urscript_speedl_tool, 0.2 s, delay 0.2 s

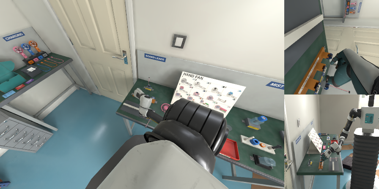R -11 675 536, 32 63 71, -91 -2 42, 24, tips 15 20 125, 15 74 126, 7 44 74, -10 40 66, -22 39 60. Base. Head -48 52. Camera 1540, 0 79 61, 100 0 0

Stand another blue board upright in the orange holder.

speedl(in_tool([0.022, -0.012, 0.017, 0.00, -0.26, -0.06]), a=5)
rq_move(192)
set_thumb([0.000, 0.000, 0.000])
set_index([0.000, 0.000, 0.000])
set_middle([0.000, 0.000, 0.000])
set_ring([0.000, 0.000, 0.000])
set_little([0.000, 0.000, 0.000])
set_base([0.000, 0.000, 0.00])
set_head([0.00, 0.00])
